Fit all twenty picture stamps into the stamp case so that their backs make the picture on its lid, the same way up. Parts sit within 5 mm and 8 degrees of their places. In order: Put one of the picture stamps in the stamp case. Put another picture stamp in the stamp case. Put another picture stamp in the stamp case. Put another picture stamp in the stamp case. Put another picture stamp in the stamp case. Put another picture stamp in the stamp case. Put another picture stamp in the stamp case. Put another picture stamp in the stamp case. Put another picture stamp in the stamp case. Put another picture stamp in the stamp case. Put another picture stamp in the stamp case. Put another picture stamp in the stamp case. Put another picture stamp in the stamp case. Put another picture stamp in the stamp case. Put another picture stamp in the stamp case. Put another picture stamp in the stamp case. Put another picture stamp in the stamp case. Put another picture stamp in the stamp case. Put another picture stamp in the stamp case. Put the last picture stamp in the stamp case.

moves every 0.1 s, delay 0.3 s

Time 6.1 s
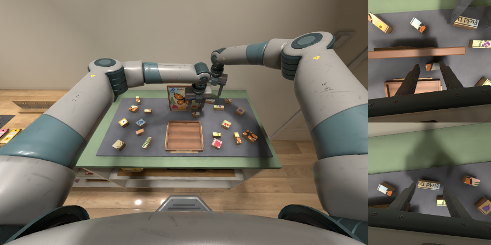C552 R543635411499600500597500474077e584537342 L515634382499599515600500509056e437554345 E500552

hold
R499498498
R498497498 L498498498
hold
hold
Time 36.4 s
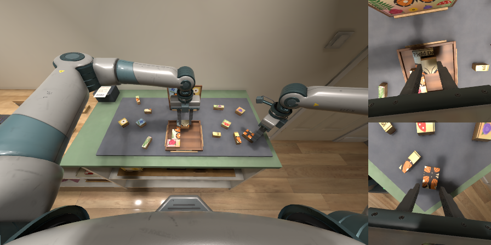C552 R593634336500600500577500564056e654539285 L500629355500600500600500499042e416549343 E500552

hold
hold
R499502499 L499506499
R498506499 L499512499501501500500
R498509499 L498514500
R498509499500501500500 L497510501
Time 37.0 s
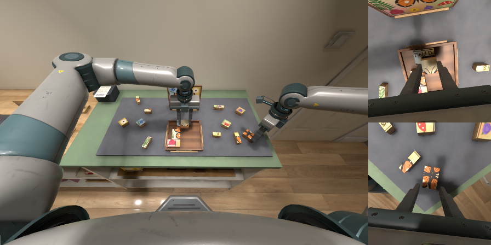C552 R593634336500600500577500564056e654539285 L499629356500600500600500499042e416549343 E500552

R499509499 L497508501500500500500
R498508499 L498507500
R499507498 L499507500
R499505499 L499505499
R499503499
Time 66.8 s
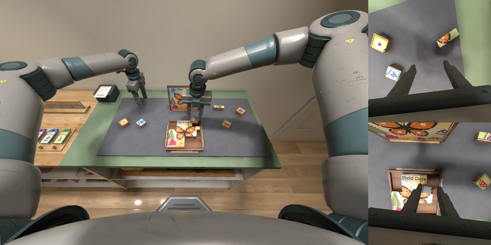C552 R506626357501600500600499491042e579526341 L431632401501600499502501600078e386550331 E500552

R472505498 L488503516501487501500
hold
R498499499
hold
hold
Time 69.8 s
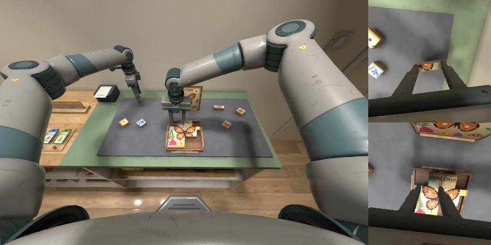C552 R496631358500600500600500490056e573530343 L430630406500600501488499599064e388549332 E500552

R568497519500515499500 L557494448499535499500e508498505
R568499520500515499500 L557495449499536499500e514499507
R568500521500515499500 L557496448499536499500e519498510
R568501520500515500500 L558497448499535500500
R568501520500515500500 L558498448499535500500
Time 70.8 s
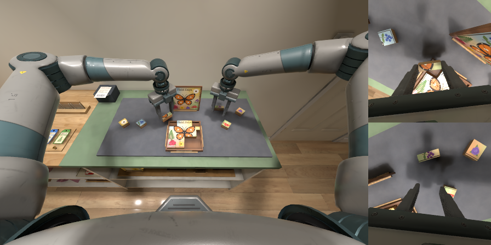C552 R554631376500600500585500447056e616530327 L479627362500600500581500558064e399546338 E500552

R564506519501514500500e520509486 L554504450500534500500
R555507516500512499500 L546505457499529500500
R542507512500510499500 L535505467499522500500
R524503507 L519503480499513499500
L507501490500506499500
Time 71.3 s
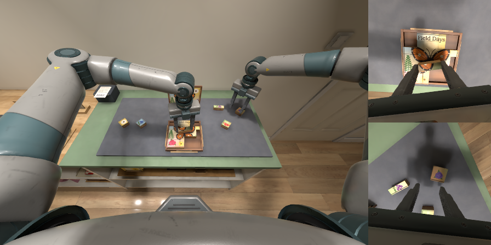C552 R582634385499600500572500430056e627534319 L503629341499600500599501511064e420546344 E500552

hold
hold
hold
hold
hold
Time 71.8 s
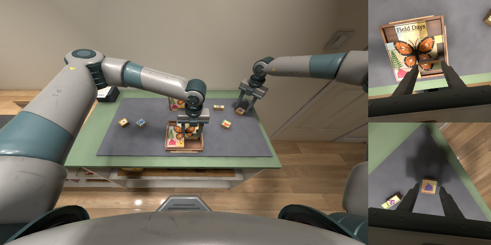C552 R589635387500600500568500427056e629535318 L508630336500600500600500499064e425547345 E500552

R498499500
R497499500 L497500500
hold
hold
L499499499
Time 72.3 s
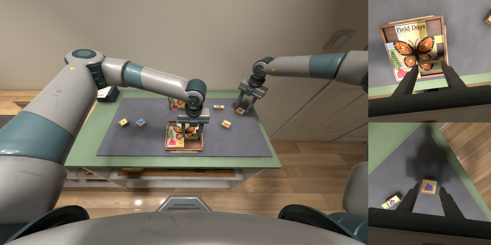C552 R588635387500600500568500427056e628535319 L508630336500600500600500499064e425547345 E500552

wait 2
R499501498 L500506499
R499503498 L500512499
R499505499 L498514500
R499506499 L497510502501499500500
R499506499 L497507502
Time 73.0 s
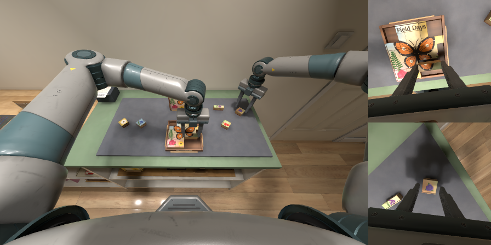C552 R588635387500600500568500427056e628535319 L508632336500600500600500499064e425548345 E500552

R499505498 L498507501
R499504499501501500500 L499506500
R499504499 L499505499
hold
R499500499500500500460 L499501499500500499510
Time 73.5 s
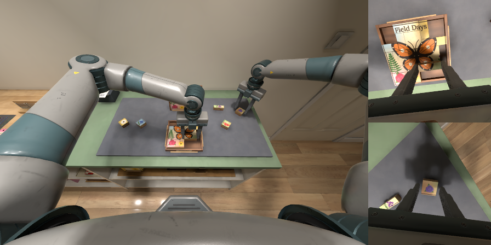C552 R588638387500600500568500427056e628537319 L507636337500600500600500500064e424551344 E500552

R499499499500500500460 L499499499500500499506
R499498499500500500460 L499499499
R499498499500500500490
R499496499500500500490 L499498499
R499484499500500500490 L499490499
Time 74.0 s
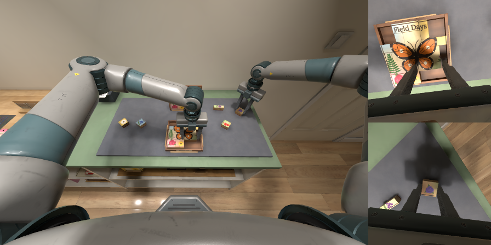C552 R588639387500600500568500426042e628537319 L507637337501600500600499500070e424552344 E500552

R497472498500499500500 L497481500500499500500
R489471492500497500500 L488480502500492500500
R478479483500494500500 L474485506500483500500
R463487472500490500500e496489502 L455491511500470500500
R450489464500486500500e492488505 L440493516500460500486
R442490458500484500500e488488508 L432494518500453500500
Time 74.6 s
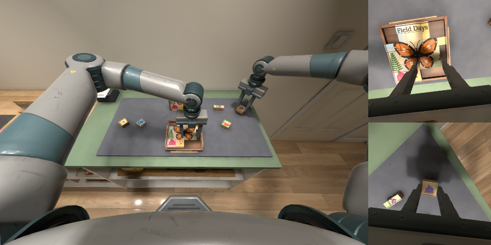C552 R586632386500600500569501428042e629533318 L505632337501600500600499505070e420549344 E500552

R439491456500483500500e484490511 L429495519500451500500
R440493455499483500500e482492513 L429496519500451501500
R440494456499483500500e476493517 L429498519500451501500
R440496456499483501500e472492519 L429499519500451501500
R439497456499483501500e466494522 L429501519500451500500
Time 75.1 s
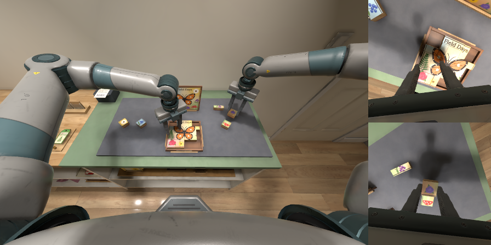C552 R564628370500600501583500444042e625528320 L479629345501600501578499563056e393547335 E500552

R440498456499484501500 L429502519500451500500
R440500456499484500500 L429503519500451500500e455501464
R440501456500483500500 L430504519500451501500e462501466
R440502456500483500500 L430505519500451501500e466502467
R441504456500483501500 L430507519500451501500e469503468
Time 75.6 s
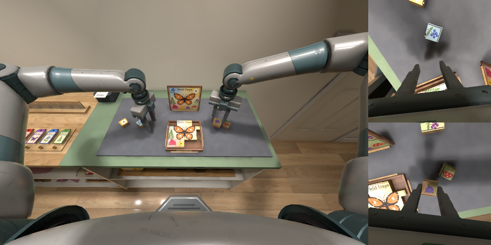C552 R538627352500600501594500467042e611524329 L449630354501600500514500599056e369548320 E500552

R443505457499484501500 L432509518500453501500e474504471
R452506463499486501500 L443508515500460501500
R463505472500489501500 L457507511500469501500
R479504483500494501500 L476504506501482501500
L490501503501492501500
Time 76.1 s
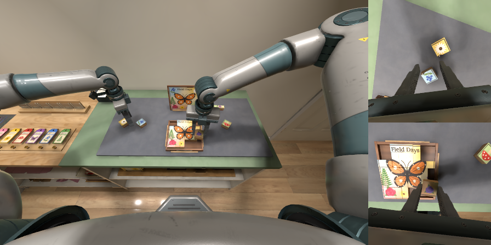C552 R513628333500600500600500491042e587524340 L418632363500600500444500583056e356548306 E500552

R499499497
hold
hold
hold
hold
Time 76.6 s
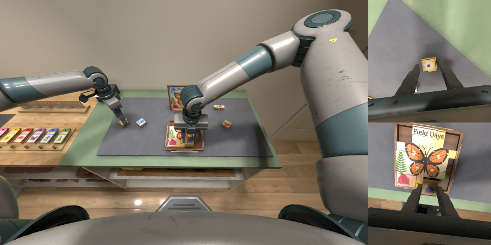C552 R505629327499600500600501499042e581526341 L409634365500600500427500569056e354549303 E500552

R502500499 L502498499
hold
hold
hold
hold
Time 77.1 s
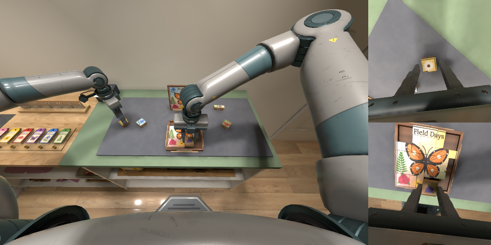C552 R505629328500600500600500499042e582526341 L410634365499600500428500569056e354549303 E500552

R502506499 L502501499
R502512500500500499500 L502504499500500499500
R501514502e494509503 L502506499
R499511504 L501507499
R498508503 L501506499
R499507501 L501506498
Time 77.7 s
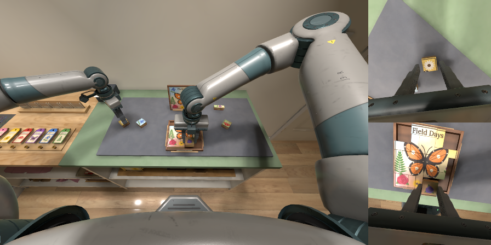C552 R506632328500600500600500499042e581528342 L410635365500600500428500569056e354549304 E500552

R501506499 L501505499
R501505499 L501504499
hold
R501501499500500500510 L501500499500500500460
R501500498500500500506 L501499499500500500460
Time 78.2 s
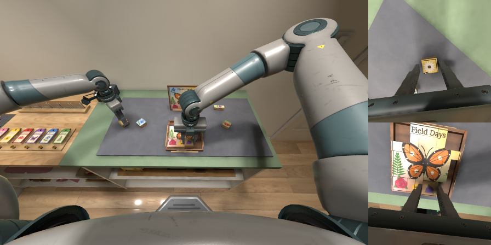C552 R505636329501600500600499499042e579530343 L410638365500600500428500569056e354551304 E500552

L501499499500500500460
R501499499 L501499499500500500490
R501497499 L501497499500500500490
R501489499 L501485499500500500490
R502481500 L503472499500501500500
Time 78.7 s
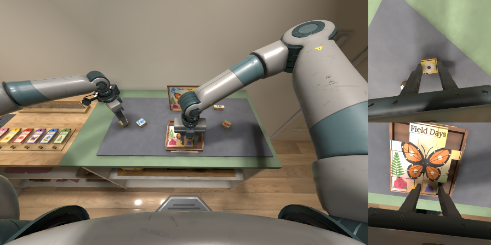C552 R505637329501600500600499499048e579531343 L410639365500600500428501569042e354551304 E500552

R507481507 L514471499501508500500
R514485516 L528479498500517501500
R523491529500501501500e528494492 L549487498500530501500e523493528
R531493540500501501530e534495490 L565489498500540500500e533493537
R536495546500502500500 L574491497500547500500e540495542
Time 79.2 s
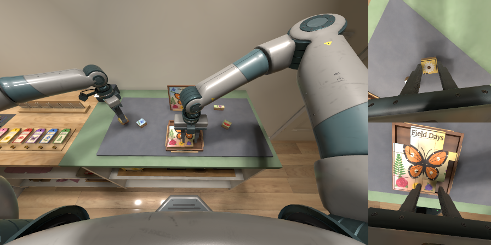C552 R507631331501600500600499499048e583527342 L414631365501600500433500575042e355548305 E500552

R538495548 L577491497500549500500e545498543
R538496547 L577493497500549500500e548499542
R538497547501502500500 L577494497500549499500e553499541
R538499548 L577496497500549499500e556500539
R537501548501502500500e513505495 L577497496500549499500e560500536
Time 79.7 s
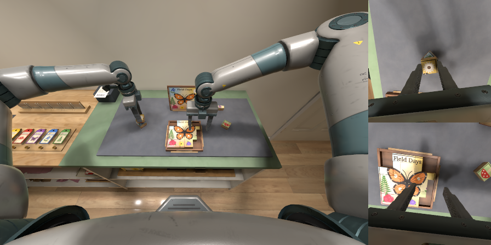C552 R521629350500600499600500497078e597526336 L444628364500600500494500600042e371547322 E500552

R537502548e515513495 L578498496500549499500
R537503547501502500500e513514496 L577499497500549499500
R537504547 L577500497500549499500
R537505547501502500500 L577501497501549500500
R536507547 L576503497501549499500
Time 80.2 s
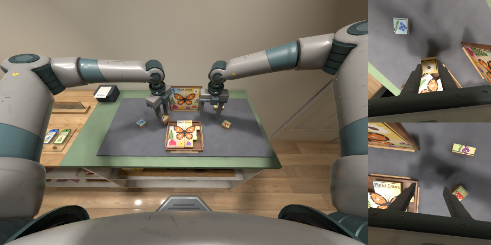C552 R537630371500600500600500495078e606529333 L477627363500600499564501577042e398546337 E500552

R535508546501502500500 L574505497501548499500e572505514
R530508538e498513502 L563506497500541499500e561506509
R523507529e494513505 L548505497501532499500
R512504516 L527503498501519499500
R504501507
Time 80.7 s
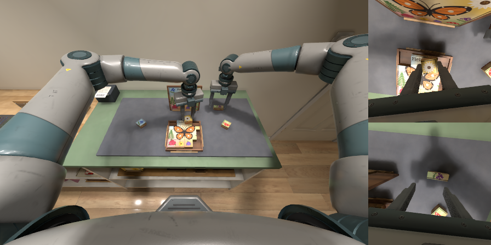C552 R552633391499600500600501492078e607535333 L510629362499600499599501516042e428548345 E500552

L501499499
hold
hold
hold
hold
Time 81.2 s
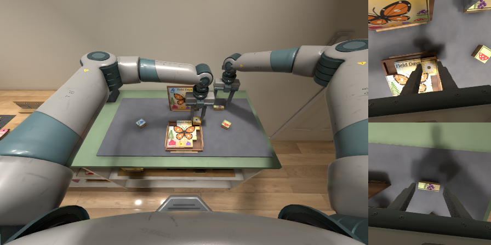C552 R556635396500600500600500492078e607537333 L517630362500600500600500499042e434549345 E500552

R498499498
L498499500
hold
hold
R499498499
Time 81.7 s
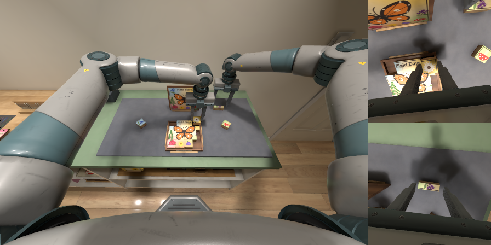C552 R556635396500600500600500492078e607537333 L517630362500600500600500499042e434549345 E500552

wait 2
R499501499500500499500 L499506498
R498504499 L498512497
R498506499 L496514496
R498506499 L495511495
R499506499 L495508495
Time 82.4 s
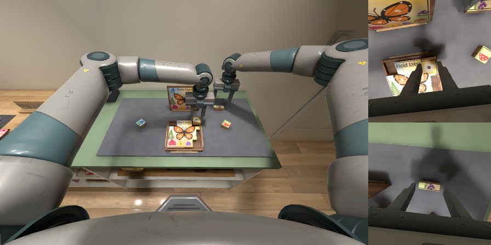C552 R555635396500600500600500492078e606538334 L516631362500600500600500499042e434550345 E500552

R499506499500501500500 L497507496
R499506499 L499506498
R499504499 L500505499
R499502499500500500500
R499500499500500500460 L500500499500500500510
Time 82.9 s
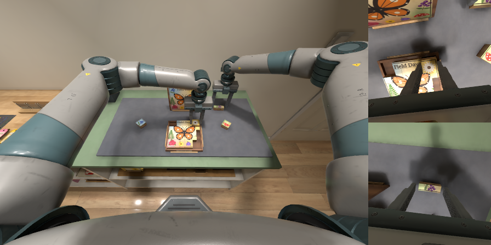C552 R555638396500600500600500491078e605539334 L515636361500600500600500499042e433553345 E500552

R499499499500500500460 L499499499500500500506
R499499499500500500460
R499499499500500500490
R499496499500500500490 L499498499
R499484499500500500490 L499490499
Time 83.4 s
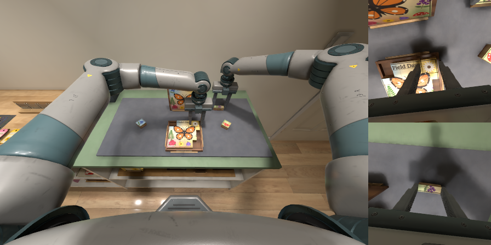C552 R555640396500600500600500491064e605540334 L515637361500600500600500499048e433554345 E500552

R499472497500498500500 L497481499
R494470490500492500500 L486479499500496500500
R487478480500484500500 L472484500500492500500
R477485467500473500500 L451490501500486500500e455492495
R470488456500464499500e503495498 L435492502500481500508e441493491
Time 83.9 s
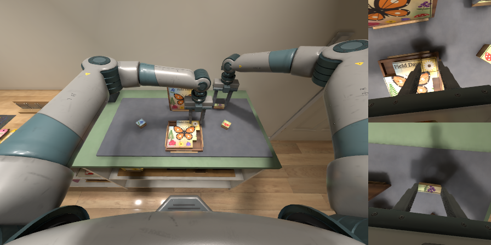C552 R555633395500600500600500494064e606536333 L514633361500600500600500500048e432551345 E500552

R466489449500457499500e501490498 L425494502500478500500e432494487
R465491446499455500500e498489499 L422495501500477500500e431497481
R465493446499454500500 L422498501500477500500e433497478
R465496446499455500500 L423501502499477500500
R464498446499454500500 L423503502499477500500
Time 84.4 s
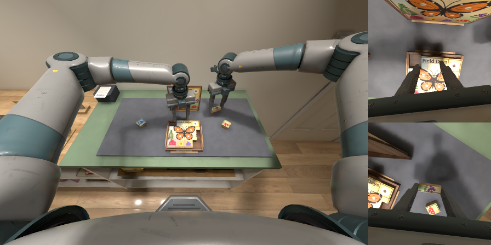C552 R543627378501600501589499545064e609531332 L488629362500600500596500527056e407547340 E500552

R464501446499455500500 L423505502499477501500
R465503446499455500500 L423508501500477501500
R466505447499456500500e478502511 L425510501500478501500e450504465
R471506455499463501500e478502510 L437510501500482501500e460503469
R478507466499471501500 L452509501500486501500e472501477
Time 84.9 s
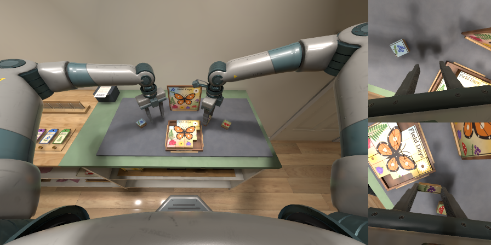C552 R528627355501600501540499592064e604529334 L455631363500600500581500559056e379548327 E500552

R488505480499483500500 L473506500500492501500e485504487
R496502491 L488502500e493502494
L498499500
hold
R501499499 L502499499500500500500
